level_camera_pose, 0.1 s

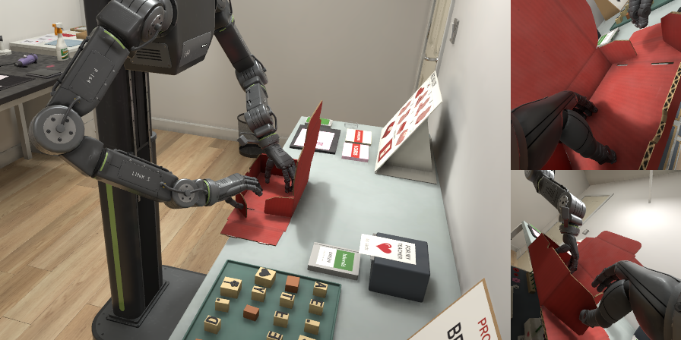R 8 573 1010, 58 74 35, 63 -67 39, 41, tips 13 13 104, 18 66 106, 4 66 105, -10 66 102, -23 68 92. L 97 616 1173, 0 100 0, -75 0 66, 66, tips 12 0 105, 17 -78 106, 3 -80 105, -10 -81 102, -23 -81 89. Base. Camera 1430, 2 44 90, 100 -5 0
R502643502558574535563433539041t500500500i500500500m500500500r500500500l500500500 L524654543500600500425500566066t500500500i500500500m500500500r500500500l500500500 B500500500

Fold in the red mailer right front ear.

R508643508549574546554433551040t499501500 L524656544500600500425500566049t501488501i500505501m501504501
